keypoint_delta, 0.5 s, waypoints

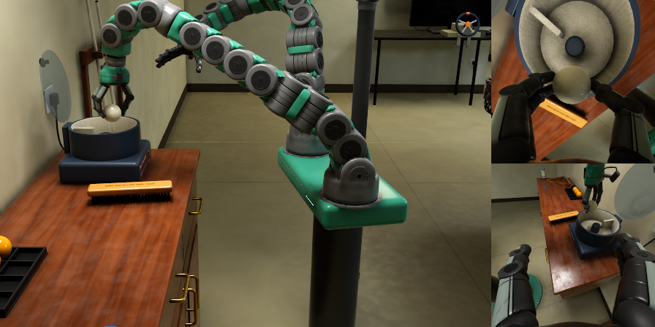R -231 386 2050, -30 43 -85, -95 -12 27, 126, tips 0 -75 146, 12 74 147, -12 74 147. L -411 478 1780, -14 99 3, 80 9 59, 50, tips 0 33 145, 12 -34 146, -12 -34 146. Camera 693, 0 34 94, 100 0 0

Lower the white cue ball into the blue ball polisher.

R500500499 L485554502514497486537508503t500483496i500514497m500514497
